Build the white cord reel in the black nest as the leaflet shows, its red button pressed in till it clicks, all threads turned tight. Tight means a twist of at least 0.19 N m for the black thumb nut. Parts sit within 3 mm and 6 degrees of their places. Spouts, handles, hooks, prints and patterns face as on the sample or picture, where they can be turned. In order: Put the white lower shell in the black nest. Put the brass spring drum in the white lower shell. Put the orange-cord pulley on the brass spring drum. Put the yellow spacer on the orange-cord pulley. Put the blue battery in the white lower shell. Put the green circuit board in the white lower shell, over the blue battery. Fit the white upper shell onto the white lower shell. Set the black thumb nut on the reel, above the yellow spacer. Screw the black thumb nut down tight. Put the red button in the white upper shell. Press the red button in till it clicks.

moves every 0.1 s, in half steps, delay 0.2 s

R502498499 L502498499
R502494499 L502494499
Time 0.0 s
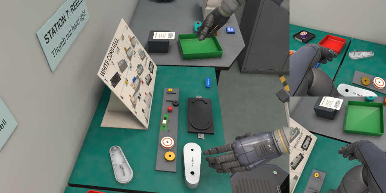C543 R550621470444579475511537592096t515488623i521606624m504606625r487607622l472604602e619587518 L547638346462576552586509550096t515512623i521394624m504394625r487393622l472396602e625670341

R502482499e500482500 L502482499e500482500
R502466499e500466500 L503466500e504464502
R504452499e500456500 L504452499e500456500
R504446499e499454498 L504446499e486454496
R503450500e499456498 L503450497e489456496
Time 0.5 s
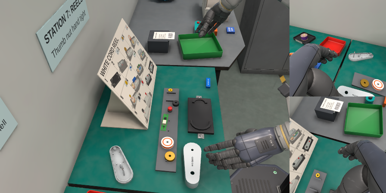C543 R550616470444579475511537592096t515488623i521606624m504606625r487607622l472604602e619583517 L547632346462576552586509550096t515512623i521394624m504394625r487393622l472396602e624666340

R502456499e499458498 L502456499e497458500
R502458499e499460498 L502460499e501458502
R503462497e499460498 L502464499e507460502
R503474497e500468500 L502474499e518466506
hold
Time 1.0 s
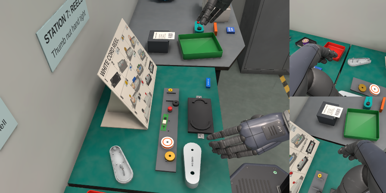C543 R550604470444579475511537592096t515488623i521606624m504606625r487607622l472604602e619570517 L547620346462576552586509550096t515512623i521394624m504394625r487393622l472396602e623654340

hold
hold
hold
hold
hold
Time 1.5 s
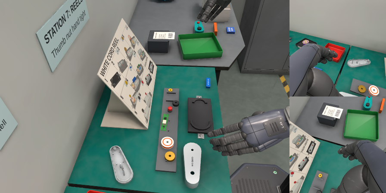C543 R550601470444579475511537592096t515488623i521606624m504606625r487607622l472604602e619566518 L547617346462576552586509550096t515512623i521394624m504394625r487393622l472396602e625650341

R504498499500498500500
R503498497500496500500
R501500494500494497500
R499500493501490494500e494510499
R498502491501486494500
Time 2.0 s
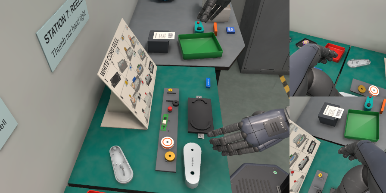C543 R550601470445579474509537592096t515488623i521606624m504606625r487607622l472604602e619567518 L547617346462576552586509550096t515512623i521394624m504394625r487393622l472396602e625650341

R497502490501482494500e493524501
R498502488499478493500e494524499
R498504488499474493500e493528498
R497504487499472493500e493528498 Le500500500
R496502485501468492500e493526498
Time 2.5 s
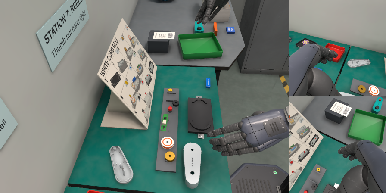C543 R549602467454582467498537593096t515488623i521606624m504606625r487607622l472604602e618571518 L547617345462576552586509550096t515512623i521394624m504394625r487393622l472396602e625650341

R497506484500466490500e492532496
R497504484498462491500e495538497
R499508486499460493500e493542495 Le500500500
R500508487501456494500e491544492
R501508489499454493500e492544491 Le493504498
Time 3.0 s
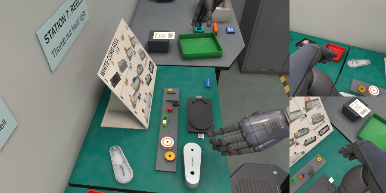C543 R548604463476585453470539587096t515488623i521606624m504606625r487607622l472604602e616579517 L547617345462576552586509550096t515512623i521394624m504394625r487393622l472396602e626649341

R501508489498452494500e494542489
R501512492499450496500e496546488
R502514493499448498500e496550485
R503516495498446501500e497550484
R505518496500446503500e499552483
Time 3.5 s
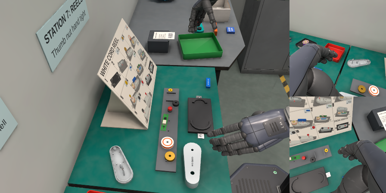C543 R549607460503585448437542565096t515488623i521606624m504606625r487607622l472604602e615591514 L547617346462576552586509550096t515512623i521394624m504394625r487393622l472396602e625650341

R504520499498444504500e499552480
R504522502497444505500e499550477
R504526502496444508500e501550476
R505530503496444511500e503550475
R505534506496446514500e504550473
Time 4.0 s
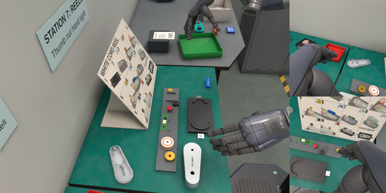C543 R550613460527585454412541523096t515488623i521606624m504606625r487607622l472604602e614605509 L547617346462576552586509550096t515512623i521394624m504394625r487393622l472396602e625650341

R506536508495446517500e507548471
R508538506494446518500e509546470
R508540506495448519500e509544470
R508544506494450521500e509542470
R508546506493452523500e510540468
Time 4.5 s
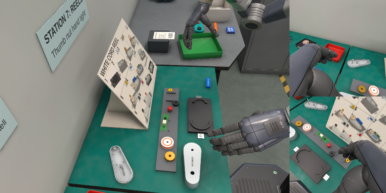C543 R551622462535587465407529479096t515488623i521606624m504606625r487607622l472604602e616619502 L547617346462576552586509550096t515512623i521394624m504394625r487393622l472396602e625650341

R508548506493454523500e512538467
R508548504493458523500e513536469
R508550501493460526500e513534469
R510550500493462526500e516532469
R512548498493464526500e516528469
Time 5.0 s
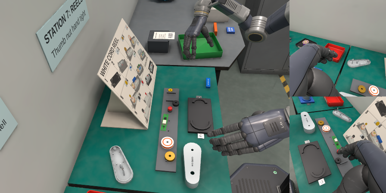C543 R553637465529592474424506436096t515488623i521606624m504606625r487607622l472604602e620630493 L547617346462576552586509550096t515512623i521394624m504394625r487393622l472396602e625650341

R512548498493468526500e514526470
R510548497492470525500e516524472
R512546496493474523500e514520473
R512542496493476523500e514518476
R511540494495478522500e512516477
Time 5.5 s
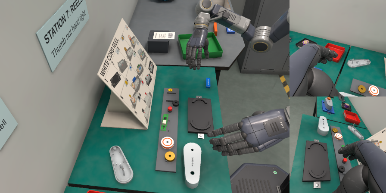C543 R555650464514595473448484416096t515488623i521606624m504606625r487607622l472604602e624638485 L547617345462576552586509550096t515512623i521394624m504394625r487393622l472396602e625650341

R512536493496480521500e511516478
R512532493495484519500e510514481
R509528492495486517500e510510484
R508524494496488514500e507508486
R509520495497490513500e508506488
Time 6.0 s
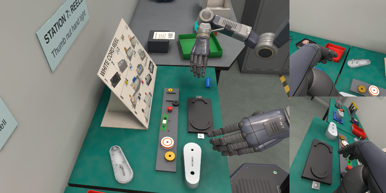C543 R557660463502595470467472410096t515488623i521606624m504606625r487607622l472604602e628643478 L547617345462576552586509550096t515512623i521394624m504394625r487393622l472396602e625650341

R509518495496492511500e507506489
R506512495496494508500
R505508496499496506500
hold
hold
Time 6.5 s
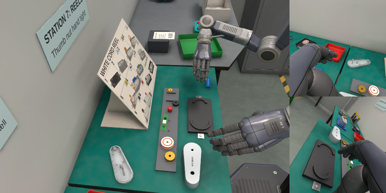C543 R558666461494594466480466408096t515488623i521606624m504606625r487607622l472604602e630645475 L547617345462576552586509550096t515512623i521394624m504394625r487393622l472396602e625650341

hold
hold
hold
R504498499
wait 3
B503499500
B512496500
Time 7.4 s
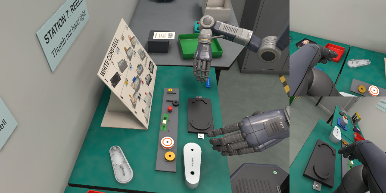C543 R558666461493594467480466408096t515488623i521606624m504606625r487607622l472604602e631645475 L547617345462576552586509550096t515512623i521394624m504394625r487393622l472396602e625650341

B525492500
B536488500
B544486500
B548484500
B547485500
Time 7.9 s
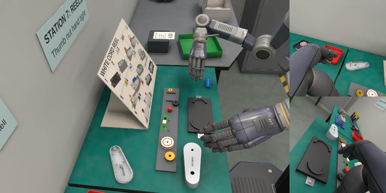C543 R553665463492594467480466408096t515488623i521606624m504606625r487607622l472604602e622645479 L542617348461576552586510550096t515512623i521394624m504394625r487393622l472396602e616650345

B541486500
B532490500
B521493500
hold
hold
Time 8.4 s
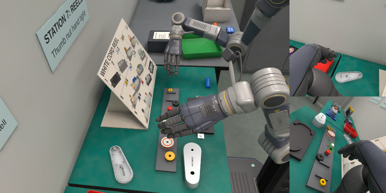C543 R526667476494594467480466408096t515488623i521606624m504606625r487607622l472604602e599645489 L514618360462577552586509549096t515512623i521394624m504394625r487393622l472396602e593650355

hold
hold
hold
hold
hold
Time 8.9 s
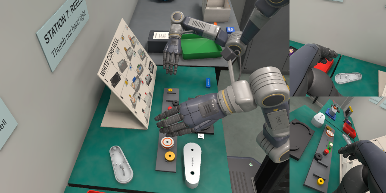C543 R526666476493594467480466408096t515488623i521606624m504606625r487607622l472604602e598645490 L515617360462576552586510550096t515512623i521394624m504394625r487393622l472396602e592650356

R504498499
hold
hold
hold
Lr500502500
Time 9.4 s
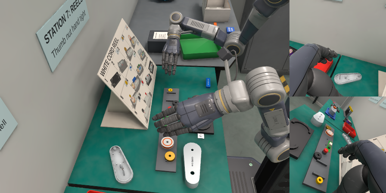C543 R525666476493594467480466408096t515488623i521606624m504606625r487607622l472604602e597645490 L513617361462576552586509549096t515512623i521394624m504394625r487393622l472396602e591650356

Li501500500m501500500r500520501l501508504
Li502500500r501551487l503537506
Li502500500m502500500r502562457l507561486
Lr502541448l506553460
Lr502514463l504526456
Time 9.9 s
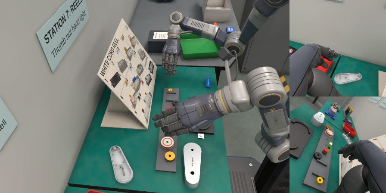C543 R525666476493594467480466408096t515488623i521606624m504606625r487607622l472604602e597645490 L513617361462576552586509550096t515512623i522395624m505394625r488419621l473409608e591650356

Lr501501487l500503474
Ll500500492
Lt500496501i500507501m500504500r500500496l500499495
L500502500497500500500t500488501i500515501m500512500
L496506501494500499500i501514501m500512500
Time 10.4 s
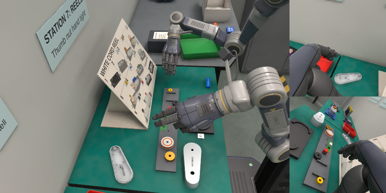C543 R525666476493594467480466408096t515488623i521606624m504606625r487607622l472604602e597645490 L513617361462576552586509550096t515512623i523395624m506394625r490460570l479461563e591650356

L490512503492500499500t500489500i501504500m500512500
L483518504489498499500t500495500i500502500m500505500
L477526506483498498500t500496501m500501500
L471530506479498499500t500488501i499508500m500505500r500499498l501500498
L468534508477496498500t500497500i500501500m500502500r500499500l501500500
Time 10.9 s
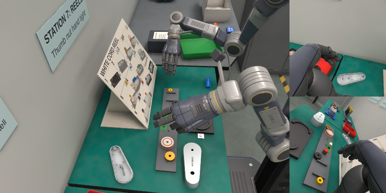C543 R525666476493594467480466408096t515488623i521606624m504606625r487607622l472604602e597645490 L510621361462581546586512549073t515497624i524409626m506409625r490460566l478461560e592650356

L468536508477496498500t500492499i500502500m500505499r500500499l500500499
L468536508476498499500t500505499i500497500m500499500r500500501l500500501
L468534508476498499500i500498500m500498500
L468534508476496499500
L467536507477496498500t500503500
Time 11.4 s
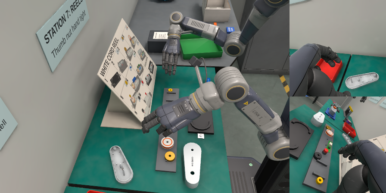C543 R525666476493594467480466408096t515488623i521606624m504606625r487607622l472604602e597645490 L502630362464589528585520548062t515490624i523412626m506413625r490460565l479461559e593651358

L464540506478498495500
L461544509479498494500
L455550508482500491500
L449558508487502487500
L444568507492504481500
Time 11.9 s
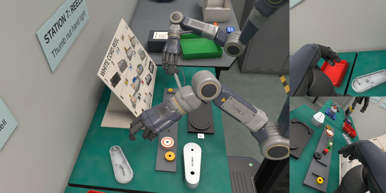C543 R525666476493594467480466408096t515488623i521606624m504606625r487607622l472604602e597645490 L491641364467594507585526545070t515496624i523411626m506411625r490460566l479461560e591650358

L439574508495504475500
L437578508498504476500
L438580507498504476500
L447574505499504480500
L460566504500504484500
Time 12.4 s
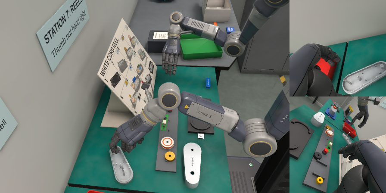C543 R525666476493594467480466408096t515488623i521606624m504606625r487607622l472604602e598645490 L474663367488599501591511540070t515496624i523411626m506411625r490460566l479461560e577646358

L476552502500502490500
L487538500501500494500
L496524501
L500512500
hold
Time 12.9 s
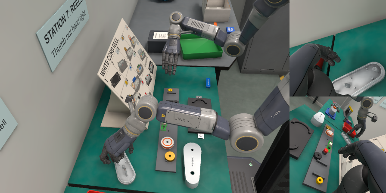C543 R525666476493594467480466408096t515488623i521606624m504606625r487607622l472604602e598645490 L466678368501600500593499538070t515496624i523411626m506411625r490460566l479461560e567640359

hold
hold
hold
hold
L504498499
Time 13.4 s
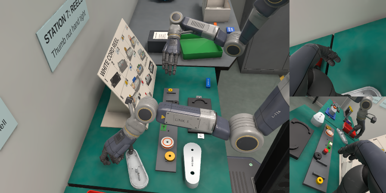C543 R525666476493594467480466408096t515488623i521606624m504606625r487607622l472604602e598645490 L466679368500600501593500538070t515496624i523411626m506411625r490460566l479461560e567640359

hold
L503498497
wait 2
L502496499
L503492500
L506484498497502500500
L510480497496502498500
